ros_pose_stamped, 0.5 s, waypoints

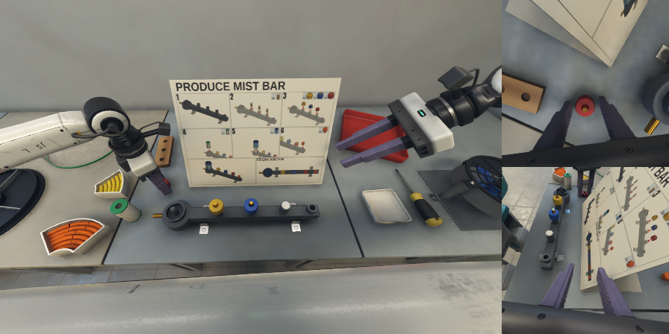R 406 -255 160, 9 68 -72, 99 -13 0, 45. L 429 264 16, 0 0 -100, -82 -57 0, 53. Base. Head -3 54. Camera 143 -4 483, 59 -3 -81, -5 -100 0
right_pose: {position: {x: 0.4060, y: -0.2550, z: 0.1602}, orientation: {x: -0.698, y: -0.612, z: -0.280, w: 0.244}}
right_gripper: {position: 0.0452}
left_pose: {position: {x: 0.4287, y: 0.2636, z: 0.0162}, orientation: {x: 0.885, y: -0.465, z: -0.002, w: 0.000}}
left_gripper: {position: 0.0525}
base: {forward: 0.0000, left: 0.0000, turn_left: 0.000}
head: {pan: -0.052, tilt: 0.943}

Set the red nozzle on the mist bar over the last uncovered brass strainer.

right_pose: {position: {x: 0.4060, y: -0.2550, z: 0.1601}, orientation: {x: -0.698, y: -0.612, z: -0.280, w: 0.244}}
left_pose: {position: {x: 0.4288, y: 0.2636, z: 0.0163}, orientation: {x: 0.885, y: -0.465, z: 0.002, w: -0.002}}
left_gripper: {position: 0.0303}
head: {pan: -0.050, tilt: 0.941}
